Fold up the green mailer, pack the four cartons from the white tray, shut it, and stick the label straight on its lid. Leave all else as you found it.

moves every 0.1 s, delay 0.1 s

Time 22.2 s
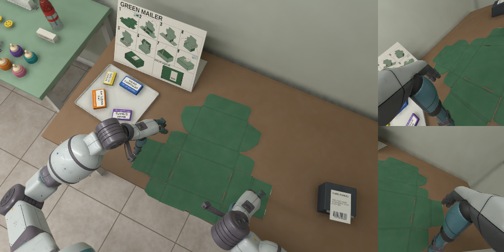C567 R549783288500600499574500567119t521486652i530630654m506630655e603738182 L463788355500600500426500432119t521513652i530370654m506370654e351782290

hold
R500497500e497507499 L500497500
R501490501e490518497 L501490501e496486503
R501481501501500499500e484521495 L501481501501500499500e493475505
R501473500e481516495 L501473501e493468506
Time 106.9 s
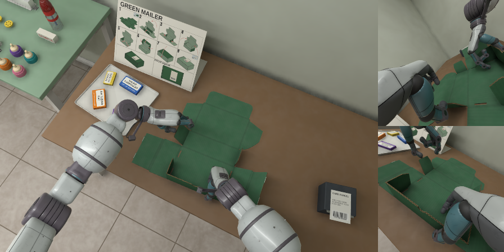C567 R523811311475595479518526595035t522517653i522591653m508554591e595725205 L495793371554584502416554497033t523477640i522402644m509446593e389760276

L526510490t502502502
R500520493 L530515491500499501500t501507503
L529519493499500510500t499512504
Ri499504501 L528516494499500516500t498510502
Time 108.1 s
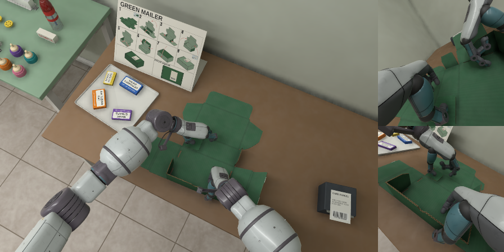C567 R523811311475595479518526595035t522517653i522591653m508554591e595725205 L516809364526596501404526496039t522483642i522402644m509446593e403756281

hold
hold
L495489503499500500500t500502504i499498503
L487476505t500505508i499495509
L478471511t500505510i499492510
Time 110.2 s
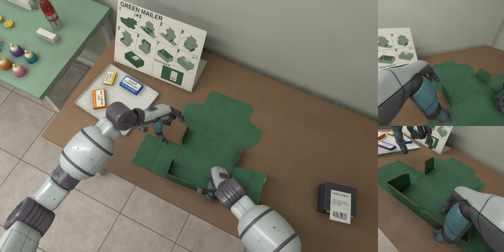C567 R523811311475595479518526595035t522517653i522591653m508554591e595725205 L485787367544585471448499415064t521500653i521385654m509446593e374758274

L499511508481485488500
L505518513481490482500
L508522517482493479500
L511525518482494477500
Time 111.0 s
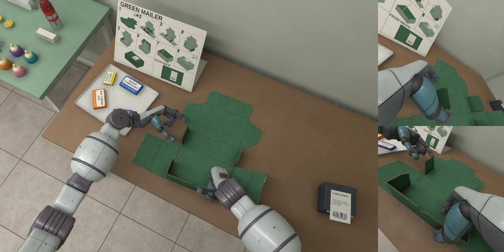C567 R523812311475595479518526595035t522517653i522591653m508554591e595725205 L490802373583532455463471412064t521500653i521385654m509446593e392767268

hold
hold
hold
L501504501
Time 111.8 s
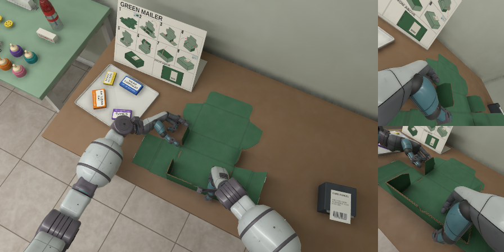C567 R523811311475595479518526595035t522517653i522591653m508554591e595725205 L495805370584529455463469412064t521500653i521385654m509446593e395768266

L518505492
L509504489
L500499488
L495488488499499499500
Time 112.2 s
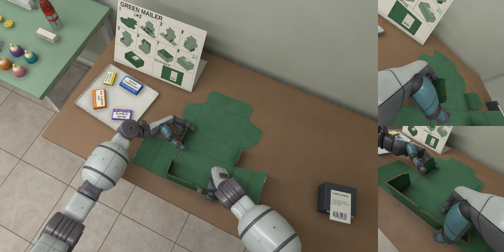C567 R523812311475595479518526595035t522517653i522591653m508554591e595725205 L499805365584529455463469412064t521500653i521384654m509446593e396770263

L494481488499499497500e482507487
L494479486498499495500i500502501
L493481483497499494500i500504501
L492484481496498493500i500506501
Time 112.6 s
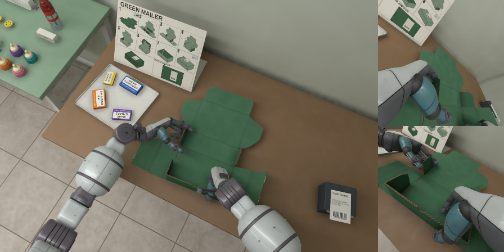C567 R523812311475595479518526595036t522516653i522590653m508554591e595725204 L497797360586524456463470412067t521500653i521379654m509446593e389773257

L492487479497498493500i500508502
L493490477497498493500i500508502
L493494475499498494500i500509502
L492499473501499494500
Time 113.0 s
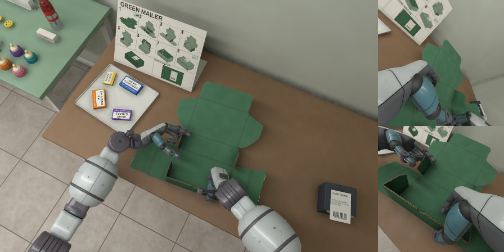C567 R523812311475594479518526595036t521516653i522589653m508554591e595725204 L494791351590515458464471412065t521500653i522383655m509446593e384778246

L492504473505500495500i499507501
L492508474508500495500i498506500
L493512478511500496500
L495514484514501496500
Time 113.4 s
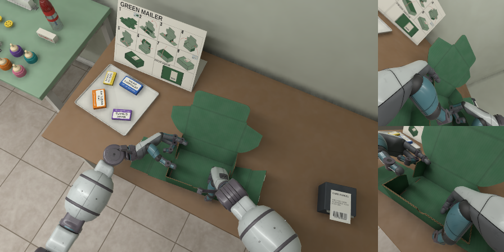C567 R523812311475594479518526595036t521516653i522589653m508554591e595725204 L491791341591514460462482409063t521500653i523387655m509446593e382781237

L498512492513501497500i497502500
L500509497i497500500
L501506500501500500500
Li498500500
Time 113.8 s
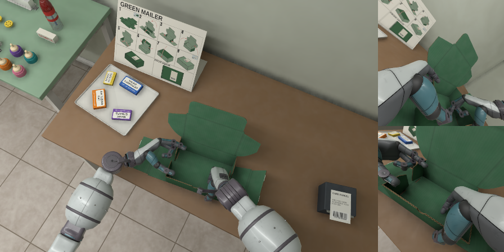C567 R523812311475594479518526595036t521516653i522589653m508554591e595725204 L490794338591517462461498408064t521500653i521387655m509446593e384784230

Li498500500
L501506501t500497500i499501499
L501508495498498500500t501493500i500504499
L501511489498495500500t500490501i500507500
L501512490t500490499i499510499
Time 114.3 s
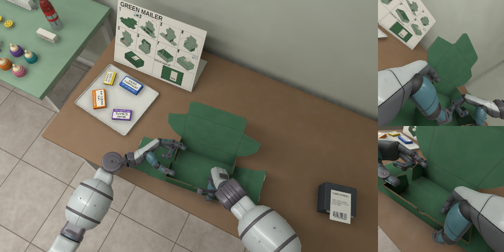C567 R523812311475594479518526595036t521515653i522589653m508554591e595725204 L490794336591517463463498407059t522495653i523387654m509446593e383785226

L502510496t500494499i498507500
L502508501i498506498
L502509501t498497495i499505495
Lt499490499i500510499m500500499
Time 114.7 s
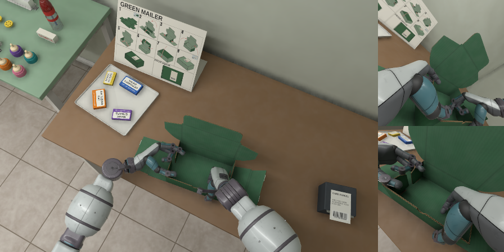C567 R523812311475594479518526595036t521516653i522590653m508554591e595725204 L490795334592517466465498406047t524488652i523396654m509446593e383785224

Lt498482500i500517499m500501496
Lt498480499i501520498
Lt497485498i500515497m500500496
Li500505498m500500496
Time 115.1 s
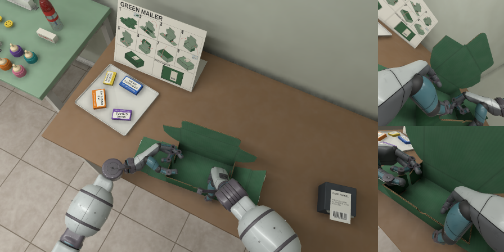C567 R523812311475594479518526595036t521516653i522590653m508554591e595725204 L490796334592517465465497406017t527469651i524417650m509446589e383785224

L501507502t496499500i499499500m500500496
R500515494492499501500t500503501i499506502 L501508502t496502500i499497501m500500496
R500507494490498501500t500502501i499508502m500500501 L501509502i499497501m500500496
R499498494490497501500t500499500i499510501m500500502 L501510502i499497501m500500496
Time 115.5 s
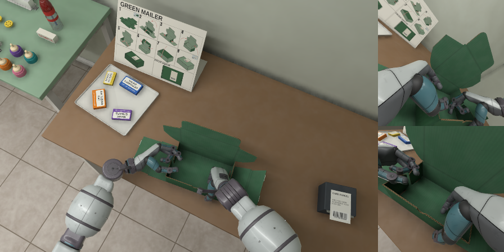C567 R523811310475594478517527595036t521516653i522591653m508554591e595725205 L491797334592517466466497406015t526468650i524418650m509446584e384785224

R498488493491497501500i499508501 L500510502m500500496
R498475492493498501500i499506501 Lt496500500m500499497
R499459492t500499500i500502500e511478500
R502450490e515474494 Li499497500m500498499
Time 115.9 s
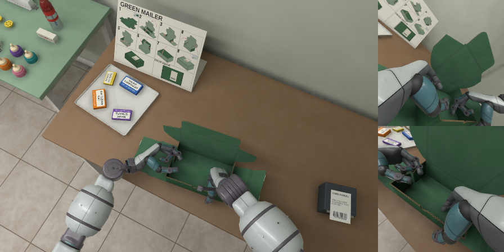C567 R522806307475592470514534593042t521515653i521601655m508554593e596722206 L491797334592518466466497406017t527469650i525419650m509446580e383786224

R505443488500500500500e517472489 L500510500t496498500m500499499
R512442487505500500500e520473477 L500511500
R523443487512499499500e524472462 L500512500
R534454488516496498500e525475451
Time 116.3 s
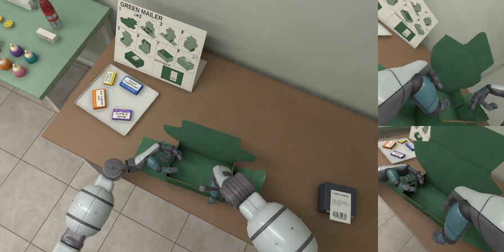C567 R525781303476594475514529595043t521515653i521601654m508554593e605709197 L491797335592517466466497406018t528470651i525419650m509444579e384785224

R540469491517490498500e522478449
R543487494516483498500e517482451 Lt495499500
R544501497515477499500e513484457
R544507499513475499500e509485465
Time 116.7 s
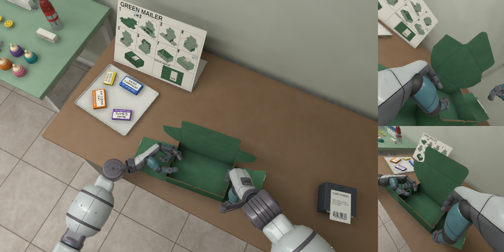C567 R541769300481598494498506600043t521515653i521601654m508554593e613701179 L491797334592518466466497406017t528469651i525419650m509444578e383785224

R541510499512476499500e507484475
R539508500511478499500e505486481 L500511501
R536509500510480499500
R535509500510481499500
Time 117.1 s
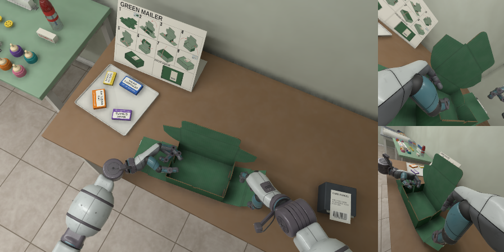C567 R555772300484599503469492595043t521515653i521601654m508554593e615696172 L491797334592518466466497406018t528470651i525419650m509444578e383785224

R534509500510481499500e498511489
R536509500510480499500e495523490
R537509500510479499500e492533492 L500510501
R538519499511479501500e489538497
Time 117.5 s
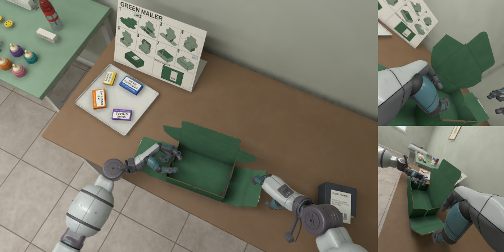C567 R570774299483598514442479579043t521515653i521601654m508554593e614703166 L491797334592518466466497406018t528470651i525419650m509444578e383785224

R538534497511481505500e486541504
R531539497509485507500e486536508
R517526498505492505500
hold
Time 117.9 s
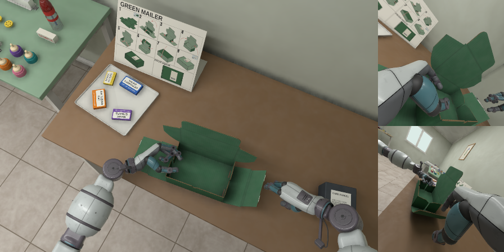C567 R583785298472593523428464559043t521515653i521601654m508554593e609717167 L491797334592518466466497406017t528469651i525419650m509444578e383786224

L500509501
hold
R500503502
hold
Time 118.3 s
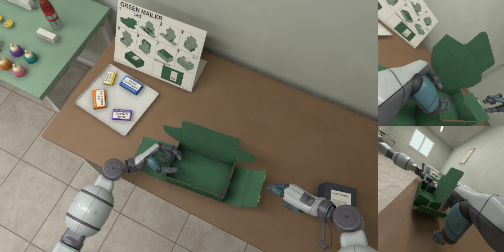C567 R583785298472593523428464559043t521515653i521601654m508554593e609716167 L491797334592518466466497406018t528470651i525419650m509444578e383785224

R498509502500499500500t500504500i500497500 L500510500
R493522504501496502500t500506500i500495500
R488533506502494504500i500495500
R485535509503493505500t500504500i500495500
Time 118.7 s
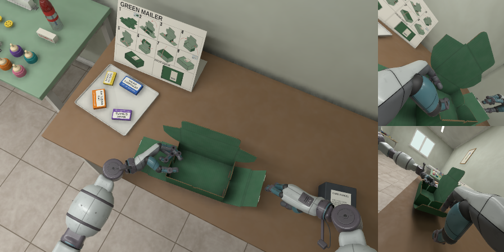C567 R582790299470593523426462556037t521519653i521598654m508554593e606722171 L491797334592518466466497406017t528469651i525419650m509444578e383785224

R481527511505493507500t500504500i500495500m500500499
R473517514507492510500t501514498i502487498m500500496e482525522
R471508515508492513500t502522496i503479496 L500509501
R475499516509492514500t500497500i499503500m500500501
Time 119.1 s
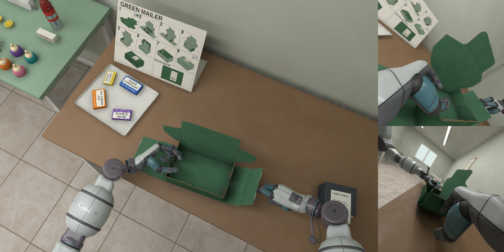C567 R572799303456586526426449544022t522529652i523587653m509554590e599732179 L491797334592518466466497406017t528469651i525419650m509444578e383785224

R477498513508492515500i498511502
R476495513507493515500
R472494514506494514500e476524522 L500510501
R469494515504496511500e477523518
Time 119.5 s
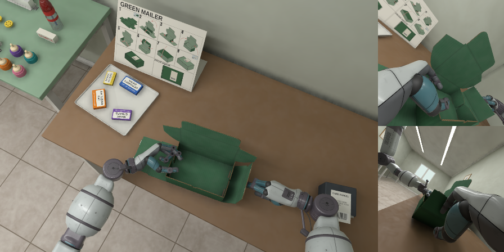C567 R562796308437572530435431531030t521523653i522592654m509554592e590741188 L491797334592518466466497406017t528469651i525419650m509444578e383785224

R466497515503497507500i499502500e481518513
R466499515502499505500e486513510
R468502515501499504500i499503500e488511509
R473505513501500503500e488510509
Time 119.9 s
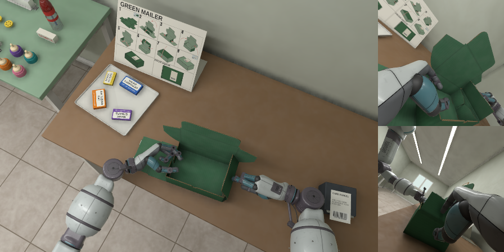C567 R548794314429564531441423525032t521522653i522593654m509554592e584747192 L491797334592518466466497406017t528469651i525419650m509444578e383785224

R481506511e491507507
R491504507 L500509501
hold
Ri500500501
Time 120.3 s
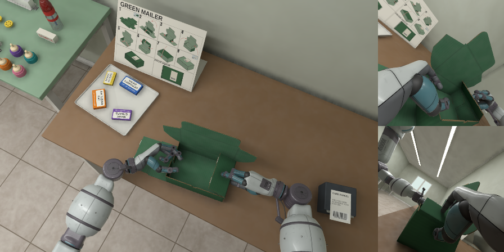C567 R541795317428562531443422524033t521522653i521595654m509554592e581749194 L491797334592518466466497406017t528469651i525419650m509444578e383785224

hold
R499502502t500501500i500499500
R497503503497500494500t500505500i500495499
R495504504494500487500i501493499
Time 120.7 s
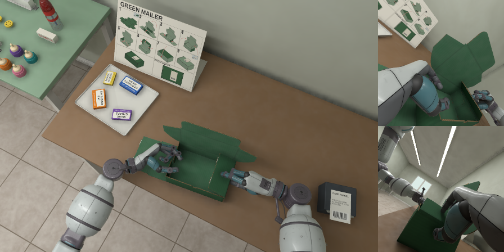C567 R541795317428562531443422524032t521522653i521595655m509554592e581749194 L491797334592518466466497406017t528469651i525419650m509444578e383785224

R494504504492500482500t500499500i501495500
R494506504491500481500i501495500
R494507504491500481500t500499500i500499500
R495507504491500481500t501506499i501495499m500500499e517476506
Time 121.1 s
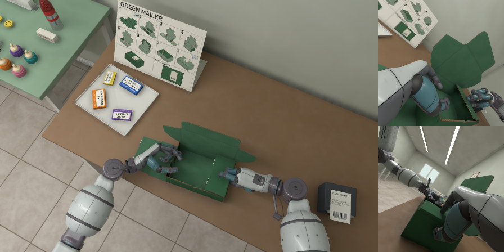C567 R540798317448583522424444533030t521523653i522591655m509554592e588741194 L491797334592518466466497406017t528469651i525419650m509444578e384785224

R495506504492500482500i500496499m500500498e516475509
R496506504492500482500t500506500i500496500m500500497
R495507503492500482500i500497500
R495507503492500481500t500504500i500497500m500500498 L500509501
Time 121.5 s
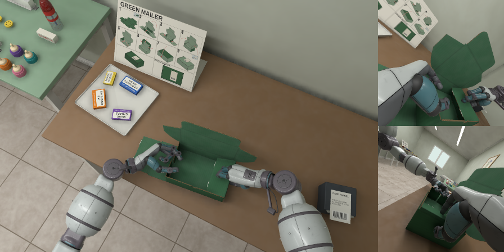C567 R539800318468594514414465537023t522527653i522587654m509554590e593734197 L491797334592518466466497406017t528469651i525419650m509444578e383785224

R495508503491500481500t500505500i500497500
R496508504492500482500
R498506503494500488500t501505500i500497500
R500504502t501506499i501496499
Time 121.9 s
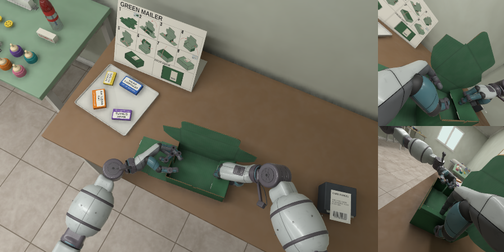C567 R538802318492600504408491539020t521529653i523585654m509554588e595726204 L491797334592518466466497406017t528469651i525419650m509444578e383785224

R502503501499500499500t501508499i501495500m500500499
Rt501508498i501494499
R502502501t501508499i501493499m500500498
Rt501509498i501492498
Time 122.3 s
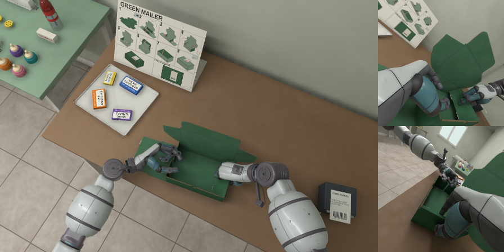C567 R539803318495600502408494540015t522533652i523583654m509554587e595725205 L491797334592518466466497406018t528469651i525419650m509444578e383785224

R502502500i501492498
Rt501510498i501492498m500500499
R502501500t501510498i501492498
Rt502510498i501492498m500501499
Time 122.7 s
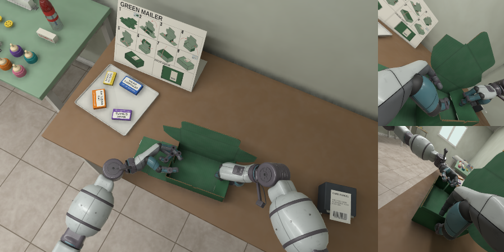C567 R540803317494600502408494540010t521536652i524579653m509554586e595725205 L491797334592518466466497406018t528469651i525419650m509444578e383785224

R501501501t502511497i501491498m500501499
R501502501t502511497i501491498m500500498
R502502501t502513497i501491498
R502502500t502514497i502489497
